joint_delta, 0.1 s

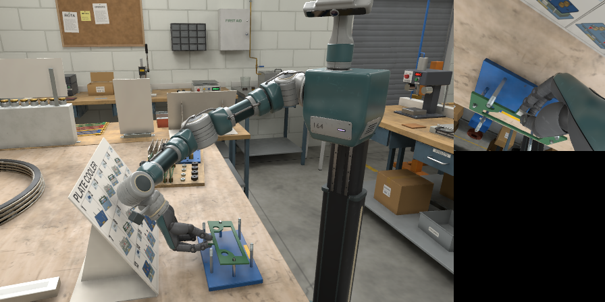R joints 67 27 -76 50 110 -97 64, 536 -76 65, -71 67 -19, 15 -13 -98, 0, tips 15 41 124, 23 54 126, 6 55 125, -10 42 56, -22 42 51. Torso joints 794. Base. Camera 1003 459 545, -67 -67 -32, -70 71 0

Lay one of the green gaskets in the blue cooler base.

R496502496507490516498500t502518493i498491497m500492496r500500500l500500500 B500500500
